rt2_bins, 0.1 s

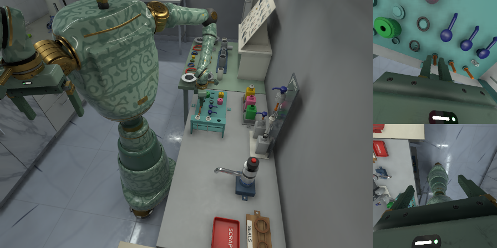R 278 -361 522, 0 0 -100, -72 -69 -1, 110. L 220 365 37, 1 1 -100, 64 -77 0, 18. Base. Camera 782 -453 880, -44 53 -72, 78 63 -1

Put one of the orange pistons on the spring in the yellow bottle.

0 128 128 128 128 128 128 0 128 128 128 129 128 128 255 128 128 128
